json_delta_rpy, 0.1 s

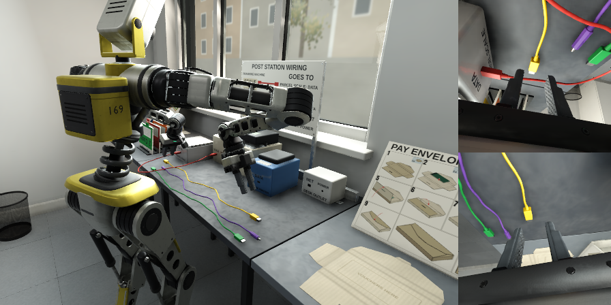R 224 -342 849, -14 -47 -87, 96 -27 -1, 33. L 426 202 821, 18 47 -86, -93 37 0, 33. Base. Camera -534 -700 1248, 82 47 -31, 50 -86 2

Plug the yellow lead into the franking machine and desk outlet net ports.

{"right": {"position": {"x": -3.7, "y": -3.3, "z": -7.8}, "rotation": {"roll": -0.2, "pitch": -0.6, "yaw": -1.9}}}
